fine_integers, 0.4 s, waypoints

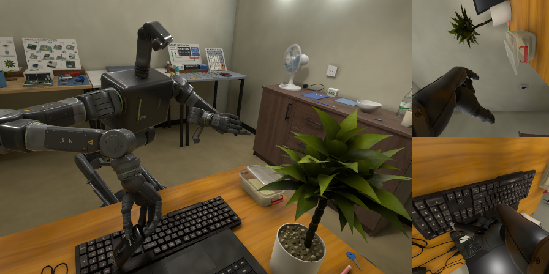R 538 -450 84, 48 -67 -57, 19 71 -67, 12, tips 15 32 124, 22 59 126, 4 60 125, -12 60 121, -27 56 110. L 555 102 164, 78 57 -24, -62 70 -35, 66, tips 15 8 124, 16 -102 125, 6 -43 74, -10 -40 66, -21 -39 60. Base. Camera 871 -685 535, -48 76 -43, 83 56 6
53839,-45006,8442,-208,23882,-10193,1226,1512,3200,12397,2179,5888,12566,447,5965,12495,-1229,5974,12089,-2707,5636,10959,55506,10247,16445,-8759,15939,1867,6589,1535,841,12420,1557,-10161,12471,608,-4334,7421,-980,-4021,6573,-2147,-3923,5951,0,0,0

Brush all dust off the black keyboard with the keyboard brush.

58648,-35607,8436,-180,23927,-9989,0,1709,5901,11296,2053,4191,11866,458,5328,12210,-1204,5622,11959,-2703,5634,10960,55428,10178,16526,-8768,15914,1837,6588,1523,792,12476,1557,-10167,12468,610,-4308,7465,-982,-4020,6577,-2084,-3862,5807,20,56,-4
